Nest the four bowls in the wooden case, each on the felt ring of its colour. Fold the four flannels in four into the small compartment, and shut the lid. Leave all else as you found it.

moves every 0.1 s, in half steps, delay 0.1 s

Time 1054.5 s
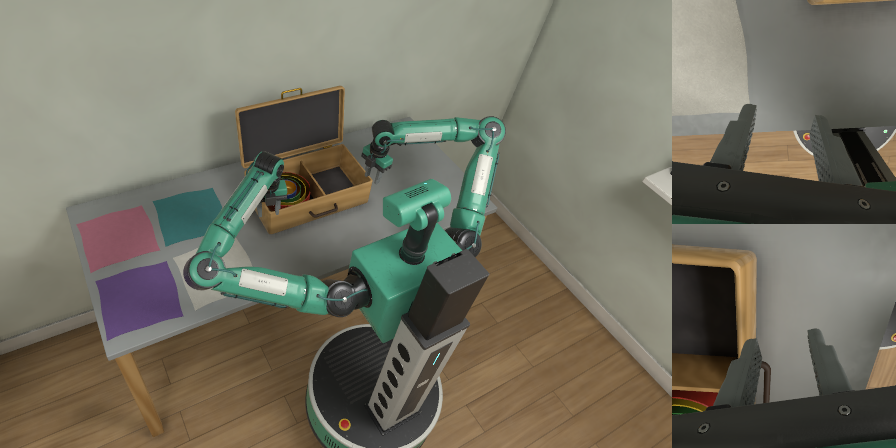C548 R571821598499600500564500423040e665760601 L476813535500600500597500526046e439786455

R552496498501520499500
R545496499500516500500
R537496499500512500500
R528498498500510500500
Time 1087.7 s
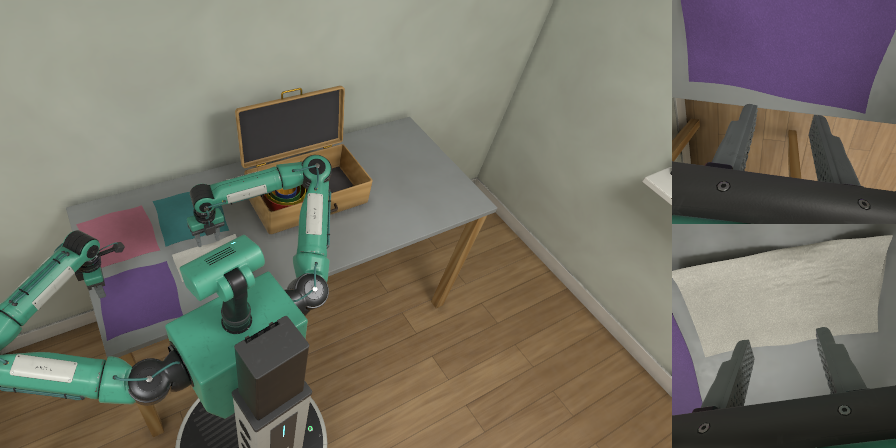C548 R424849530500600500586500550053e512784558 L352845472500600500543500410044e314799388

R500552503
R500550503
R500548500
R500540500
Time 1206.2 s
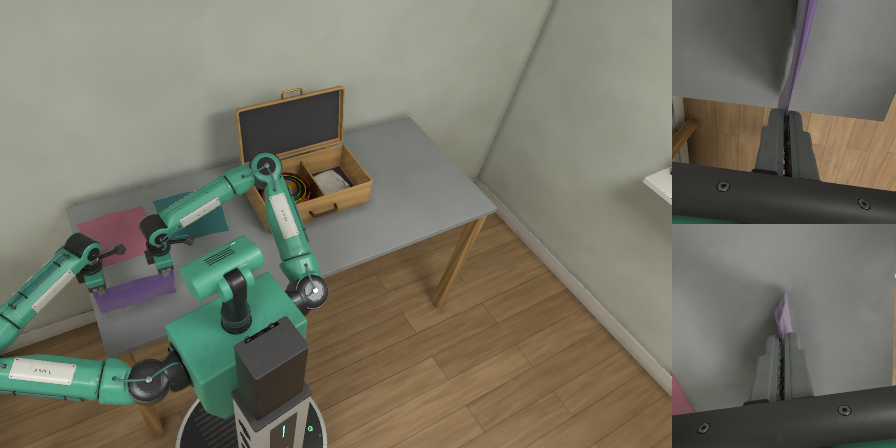C548 R397843491501600500543499410003e473769541 L354843469500600500543500410002e314799386

R487512531 L487512531
R487514531 L487514531e500500524
R487518531 L487516531e500500524
R487520528 L489520529e499506523
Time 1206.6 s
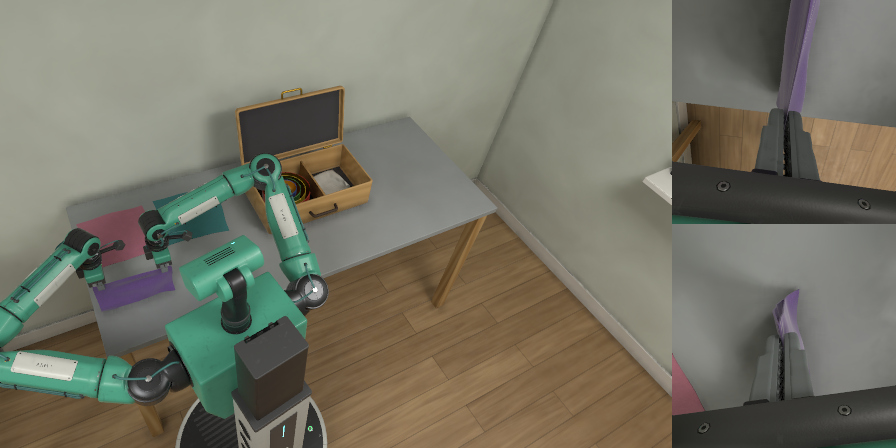C548 R393847499501600499543499410003e473773544 L350847477500600500543500410002e314800392

R489524526 L489524526
R490526525 L489524526
R489524526 L490524525
R490526525 L490526525
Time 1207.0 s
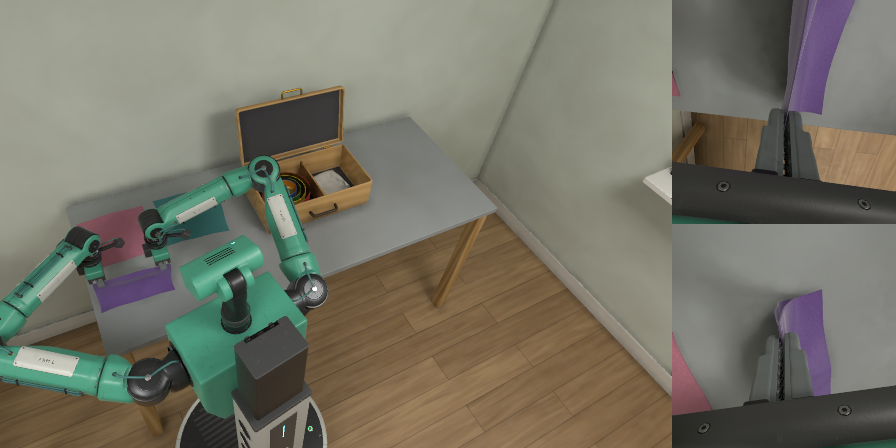C548 R390853505501600499543499410003e471777546 L347852483500600500543500410002e314802396

R489526524 L490528525
R489524524 L490526525
R490526525 L490526525
R490526525 L490524525
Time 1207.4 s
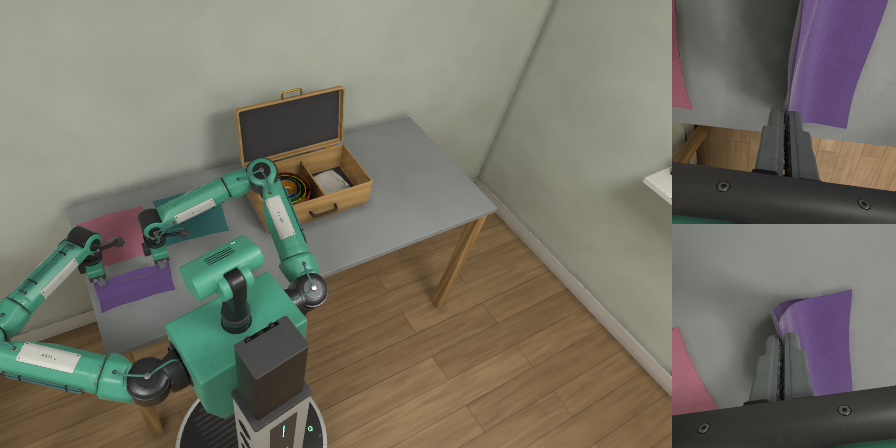C548 R388859510501600500543499410003e470782547 L344859488500600500543500410002e314805401

R490526525 L490524525
R490526525e493518504 L490524525
R489524526e493516504 L492524527e505506526
R489522526e494520505 L489524526
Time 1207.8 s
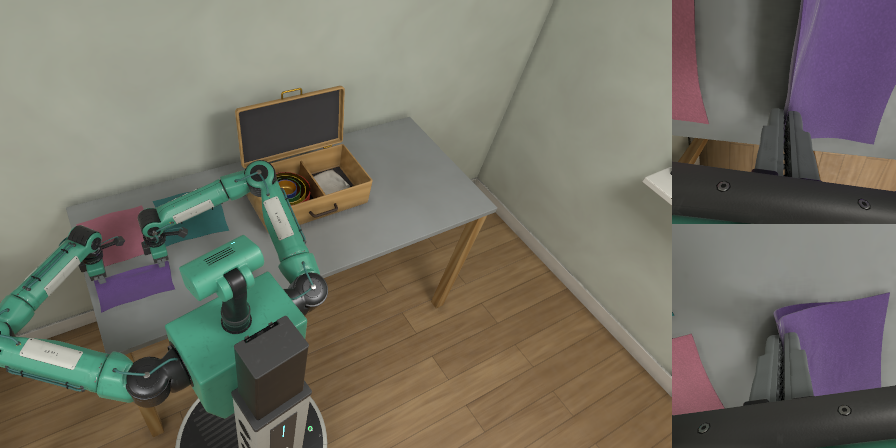C548 R385865516501600500543499410003e469785548 L342865494500600500543500410002e314807406

R487520528e490522504 L489522526
R489518524e491518502 L492518524
R492514521 L492512521
R497508514 L495506515
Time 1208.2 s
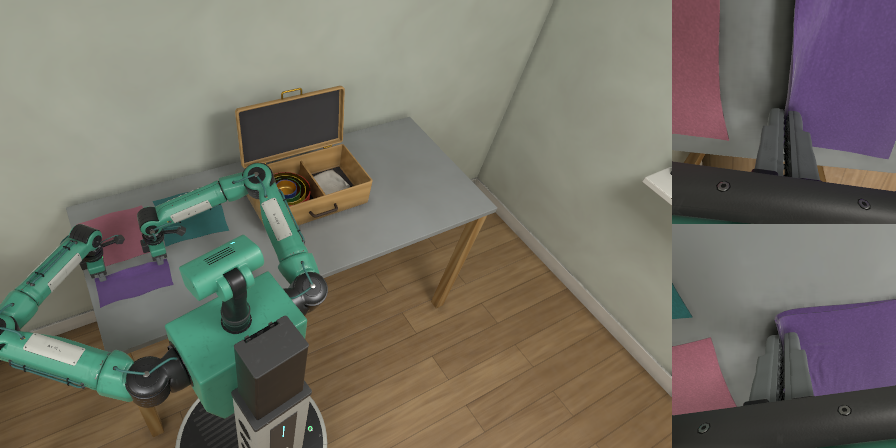C548 R382869521501600500543499410003e468788549 L339869499500600500543500410002e315808409

R498504510 L498504510
hold
hold
hold
R500498503499500501509 L501496501500500500509
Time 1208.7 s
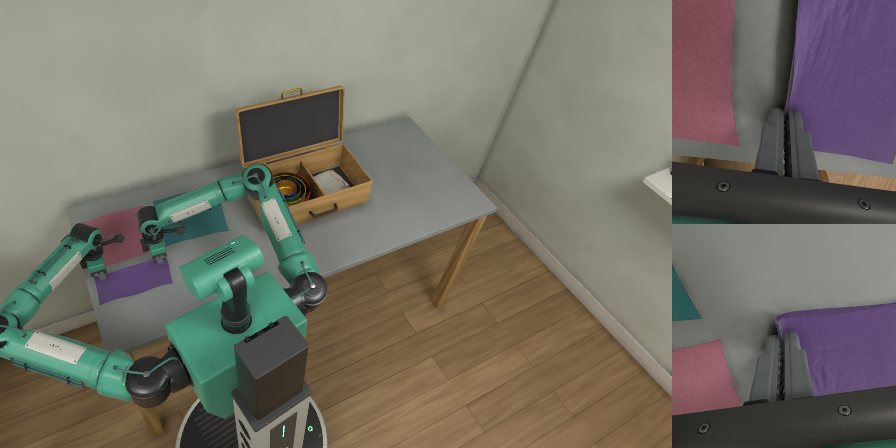C548 R382870523501600500543499410003e467789549 L339870501500600500543500410002e315809411

R500496506499500501519 L500496506500500500519
R500494508 L500494508
R497492508500500500510 L498492510500500500510
R497490511 L497490511
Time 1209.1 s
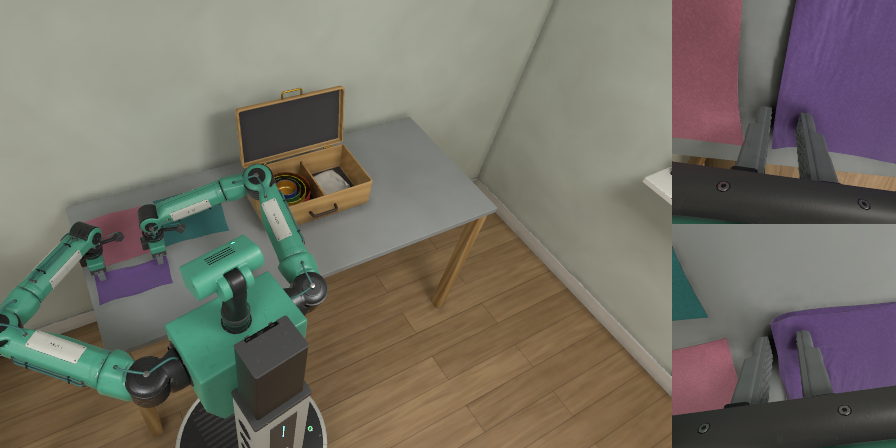C548 R381870525501600499543499410032e468790549 L338869503500600500543500410031e315809413

R495490513500500500508 L495488513500500500508
R497486514 L497484514
R495480513501500501504 L495480513500500500504
R497472511 L495472510
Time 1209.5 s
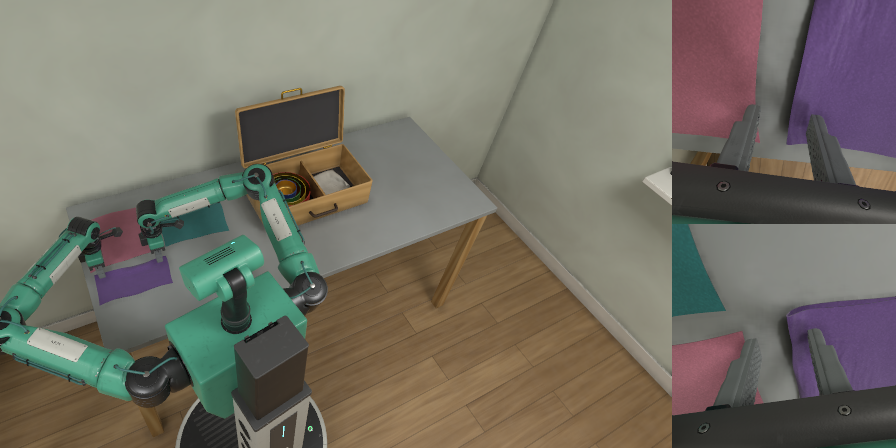C548 R379867528500600499543499410044e468789549 L336866506501600500543499410043e316808415

R498468507 L498468507
R501478504 L501478504
R501492501
hold
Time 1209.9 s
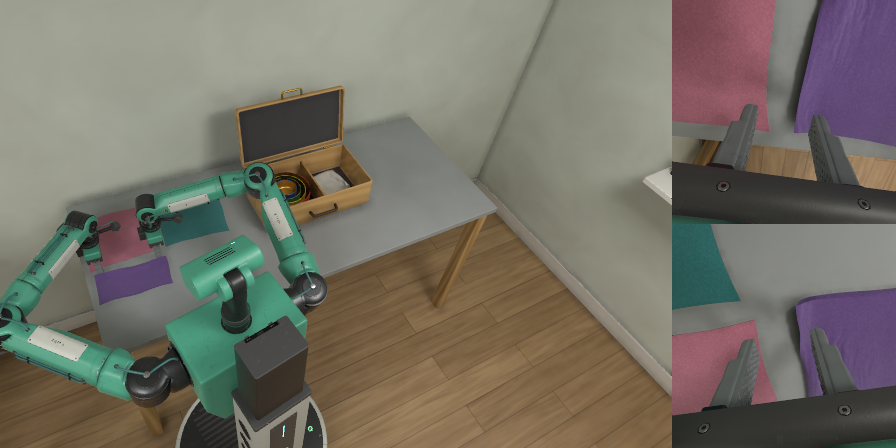C548 R379863529500600499543499410044e468788549 L336862507501600500543499410043e317806416

hold
R503494497500496500500 L501492501
R502488496500492500504 L498484507
R502480493500484500500 L494474514
